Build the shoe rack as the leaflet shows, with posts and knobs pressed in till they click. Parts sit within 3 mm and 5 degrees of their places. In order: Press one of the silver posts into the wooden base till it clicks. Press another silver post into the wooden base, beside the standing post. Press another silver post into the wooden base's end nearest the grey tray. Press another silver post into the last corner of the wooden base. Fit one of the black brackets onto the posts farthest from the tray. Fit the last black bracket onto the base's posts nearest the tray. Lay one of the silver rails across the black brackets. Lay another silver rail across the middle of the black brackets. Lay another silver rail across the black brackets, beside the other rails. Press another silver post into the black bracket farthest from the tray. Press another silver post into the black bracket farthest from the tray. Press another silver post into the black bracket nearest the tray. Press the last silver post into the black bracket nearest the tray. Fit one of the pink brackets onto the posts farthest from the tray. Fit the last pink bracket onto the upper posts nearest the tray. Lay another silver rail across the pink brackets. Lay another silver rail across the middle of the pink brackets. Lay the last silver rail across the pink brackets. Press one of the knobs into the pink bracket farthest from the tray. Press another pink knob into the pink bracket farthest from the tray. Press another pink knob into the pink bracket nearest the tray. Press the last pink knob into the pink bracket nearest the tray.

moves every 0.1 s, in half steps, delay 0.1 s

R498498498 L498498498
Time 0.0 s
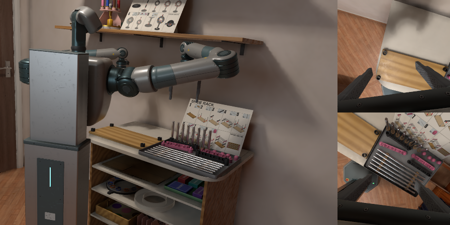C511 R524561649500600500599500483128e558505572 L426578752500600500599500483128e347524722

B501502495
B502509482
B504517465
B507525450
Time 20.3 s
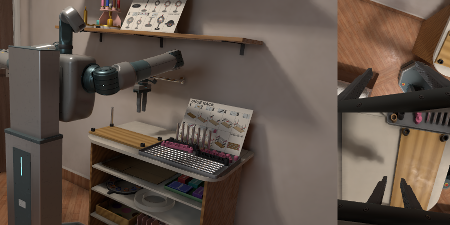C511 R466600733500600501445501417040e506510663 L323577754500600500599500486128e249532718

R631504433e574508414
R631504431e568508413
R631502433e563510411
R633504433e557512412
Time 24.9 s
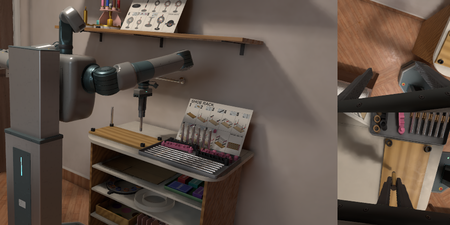C511 R463603713501600500445500417015e517509650 L323577754500600500599500486128e249532718

R363498515e421494581
R363498515e415496580
R365500515e409498579
R365500517
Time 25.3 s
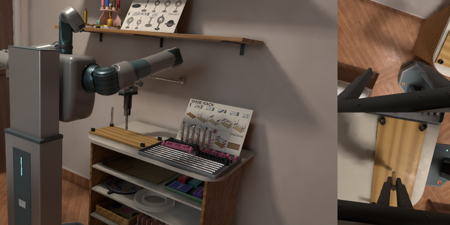C511 R441603716501600500445500417015e504507664 L323577754500600500599500486128e249532718

R365498517
R365498515
R365498515
R365498515
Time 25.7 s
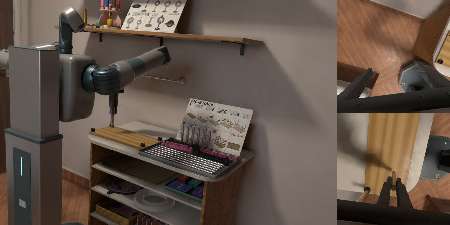C511 R418603719501600499445500417015e488507676 L323577754500600500599500486128e249532719

R367498516e389504551
R377498515
R403502511
R432506504
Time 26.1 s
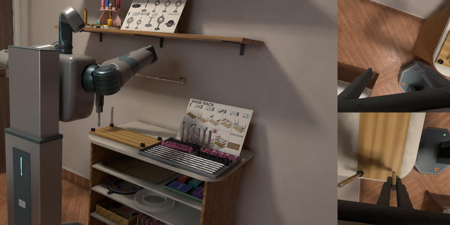C511 R397603723501600499445500417015e470507685 L323577754500600500599500486128e249532719

R464506502
hold
R496500499
hold
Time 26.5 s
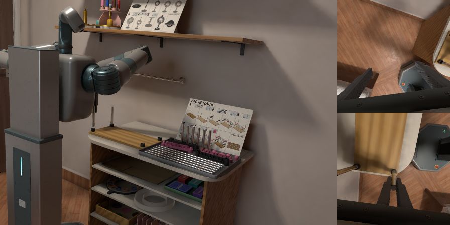C511 R390604723500600500445500417015e462509688 L323577754500600500599500486128e249532719

hold
hold
R502514498
R502530498
R500544498500502500500
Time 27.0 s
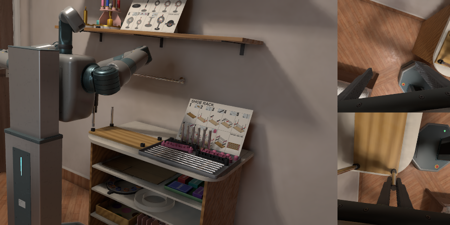C511 R390605723500600500445500417015e462509688 L323577754500600500599500486128e249532719

R500548498
R499548496
R501544496
R501536496
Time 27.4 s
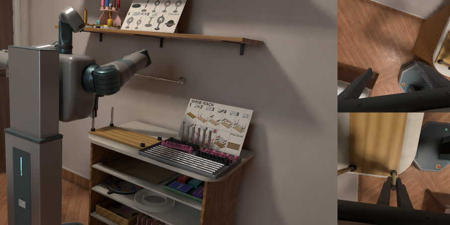C511 R390612723500600500444500417015e462514689 L323577754500600500599500486128e249532719

R500534498
R502518498
R501500496
R501488496
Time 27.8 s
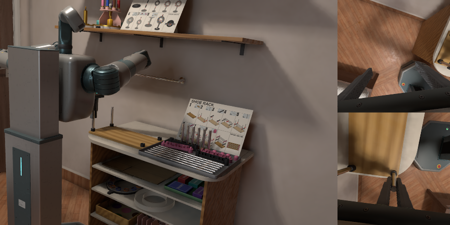C511 R390613723500600500444500417015e461515689 L323578754500600500599500486128e249532719

R501482496
R501480496
hold
R499486496
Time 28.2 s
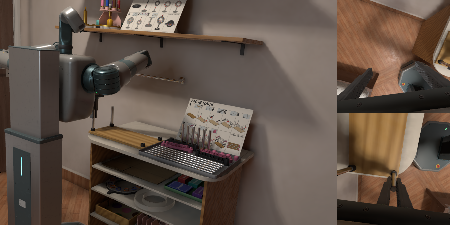C511 R390612723499600500444499417015e462514689 L323577755500600500599500486128e249532719

hold
hold
hold
hold
